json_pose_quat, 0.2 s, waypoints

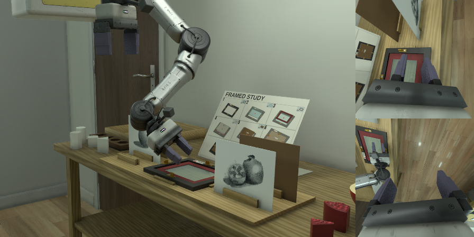R 505 -73 1150, 1 3 -100, 39 -92 -2, 94. L 475 147 851, 73 33 -60, 1 -88 -47, 36. Base. Camera 1354 -549 1140, -78 60 -16, 61 79 0
{"right": {"position": [0.505, -0.073, 1.150], "rotation": [0.012, -0.980, -0.196, -0.008], "gripper": 0.094}, "left": {"position": [0.475, 0.147, 0.851], "rotation": [0.225, -0.889, 0.092, -0.388], "gripper": 0.036}, "base": [0.000, 0.000, 0.000]}

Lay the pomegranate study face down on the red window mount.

{"left": {"position": [0.493, 0.147, 0.892], "rotation": [0.189, -0.896, 0.070, -0.395], "gripper": 0.033}}
